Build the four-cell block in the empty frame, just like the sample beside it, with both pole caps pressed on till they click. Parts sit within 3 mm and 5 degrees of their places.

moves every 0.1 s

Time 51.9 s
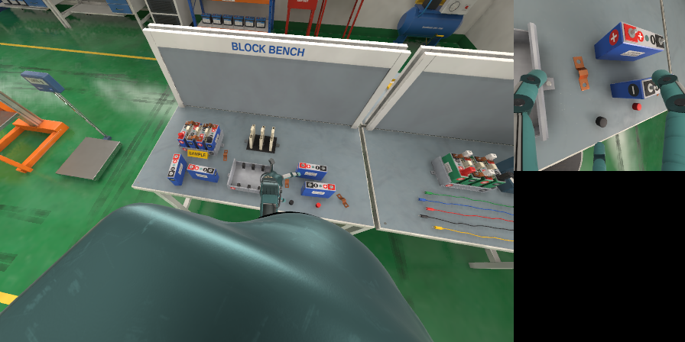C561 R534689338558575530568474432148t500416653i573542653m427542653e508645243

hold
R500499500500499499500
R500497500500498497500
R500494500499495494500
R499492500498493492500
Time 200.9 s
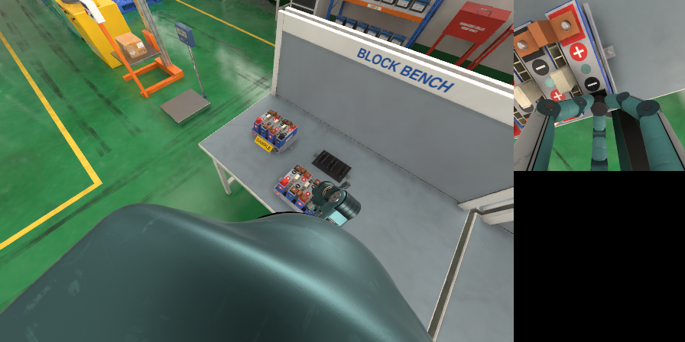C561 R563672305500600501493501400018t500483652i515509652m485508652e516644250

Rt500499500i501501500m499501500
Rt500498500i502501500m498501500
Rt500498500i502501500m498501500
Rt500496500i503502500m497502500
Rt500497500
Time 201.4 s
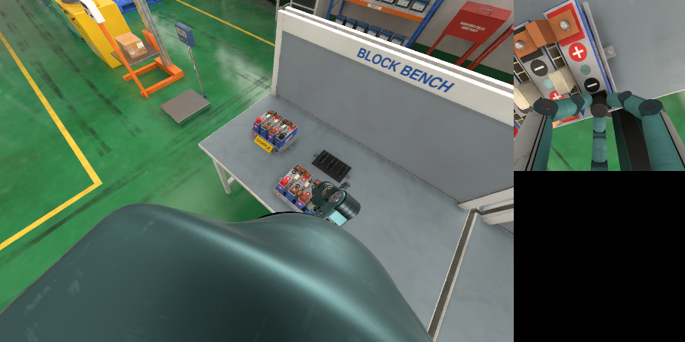C561 R563673305500600501493501400025t500479652i518510652m483510652e516644249

hold
Rm498501500
Rt500499500
hold
R500499500i501500500
R500494500
R500490500t500502500i498499500m502499500
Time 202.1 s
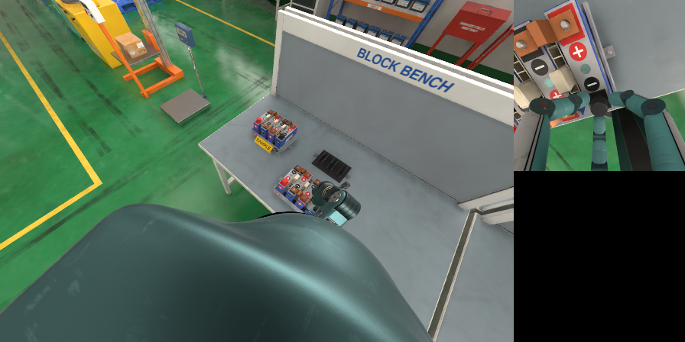C561 R563672305500600501493501400030t500476652i520512652m480512652e516644250

R500488500t500508500i493496500m507496500
R500488500t500505500i497498500m503498500
R500492500t500511496i486492493m514492493
Rt500501500i498499500m502499500
Rt500503501i498499501m502499501
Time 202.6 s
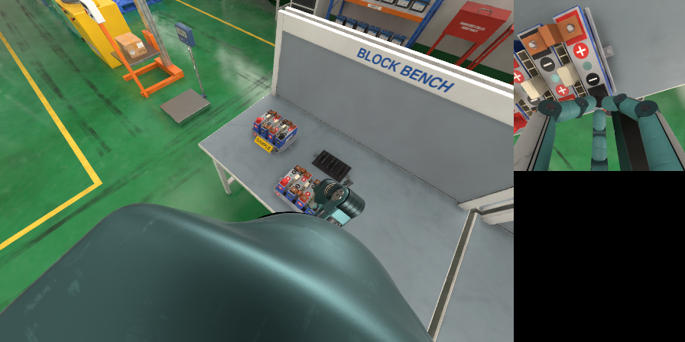C561 R563667305500600501493501400008t500486650i510506649m490506649e518644251

Rm499501503
Rt500501499i498499499m502499499
Rt500517491i478487486m522487486
R500503500t500501501i499500501m501499501
R500505500t500505498i494497497m506496497
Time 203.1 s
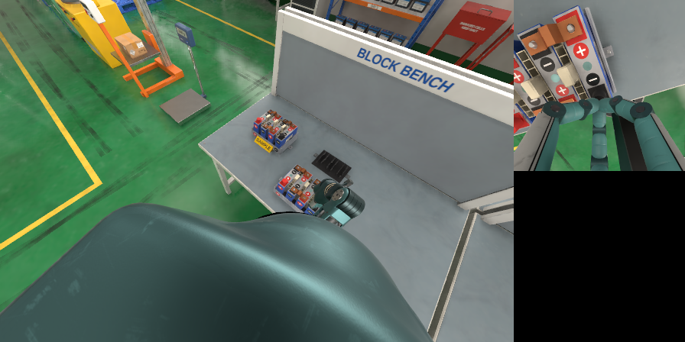C561 R563668305500600501493501400000t500491650i506504649m494504650e518644251

R500506500t500501500i499499500m501499500
R500506500t500497502i503502502m497502502
R500508499499500500500t500495503
R500510499i504502503m495503503
R500511499i505503503m494503503
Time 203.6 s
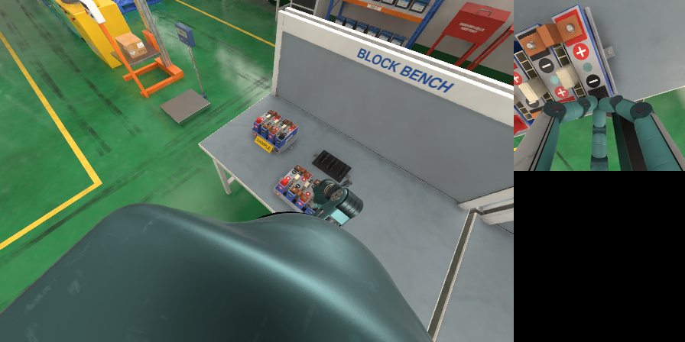C561 R563669305500600501493501400002t500488652i507504650m493504650e518644251

R500513499m493504504
Ri506504505m493504505
R500513499i507504505m492505505
Ri508505506m491505506
Ri509505506m490506506
R500512499t500495500i513507506m486508506
R500505499t500488500i520511506m480512506
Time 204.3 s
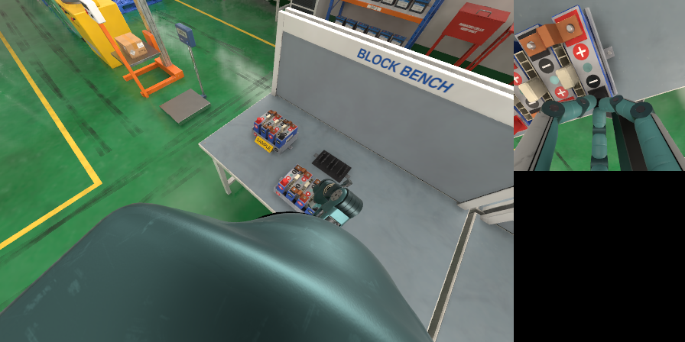C561 R564669306501600501493501400005t500485653i507504650m492504650e518644251

R500499499t500485500i524514506m475515506
R500497499t500493500i525514505m475515505
R500495499t500499500i505503500m496503500
R500496499i494497498m507496498
Ri491495497m510494497
